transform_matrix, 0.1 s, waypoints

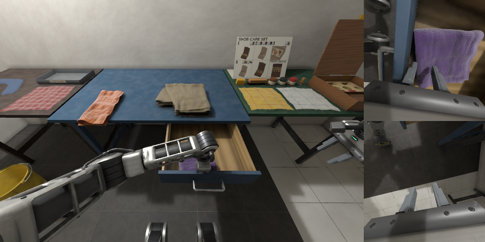R 338 -512 862, 9 0 -100, 100 0 9, 40. L 368 -80 715, 11 -1 -99, 99 -1 11, 36. Base. Head 0 45. Camera 121 0 1245, 71 0 -71, 0 -100 0
right matrix: 0.003 0.996 0.086 0.338 1.000 -0.003 -0.002 -0.512 -0.002 0.086 -0.996 0.862; gripper: 0.040
left matrix: 0.006 0.994 0.109 0.368 1.000 -0.005 -0.006 -0.080 -0.005 0.110 -0.994 0.715; gripper: 0.036
base: 0.000 0.000 0.000
head: 0.000 0.787

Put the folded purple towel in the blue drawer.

right matrix: 0.003 0.996 0.086 0.338 1.000 -0.003 -0.002 -0.511 -0.002 0.086 -0.996 0.862
left matrix: 0.005 0.992 0.128 0.368 1.000 -0.004 -0.005 -0.080 -0.004 0.128 -0.992 0.735; gripper: 0.040
base: 0.000 0.000 -0.001
head: 0.010 0.770
